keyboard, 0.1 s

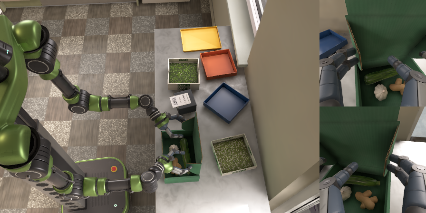R 58 1428 502, 86 42 29, 32 0 -95, 63, tips 0 -41 145, 12 42 147, -12 38 147. L 49 1427 675, 88 43 -19, -21 0 -98, 64, tips 0 41 145, 12 -42 146, -12 -38 147. Base. Camera 1634, -4 87 49, 100 5 0

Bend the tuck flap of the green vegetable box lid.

R> w3 q3 x2 L> s3 e3 x2
